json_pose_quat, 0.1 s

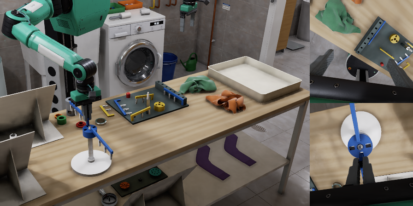R 596 -629 223, 1 0 -100, -42 -91 0, 7. L 653 148 416, 0 0 -100, 0 -100 0, 110. Base. Camera 1459 -1650 1017, -42 77 -48, 87 50 4
{"right": {"position": [0.596, -0.629, 0.223], "rotation": [0.001, -0.977, 0.214, -0.003], "gripper": 0.007}, "left": {"position": [0.653, 0.148, 0.416], "rotation": [0.001, -1.000, -0.001, 0.001], "gripper": 0.110}, "base": [0.000, 0.000, 0.000]}

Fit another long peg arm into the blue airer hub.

{"right": {"position": [0.596, -0.630, 0.218], "gripper": 0.000}, "left": {"position": [0.652, 0.148, 0.416]}}
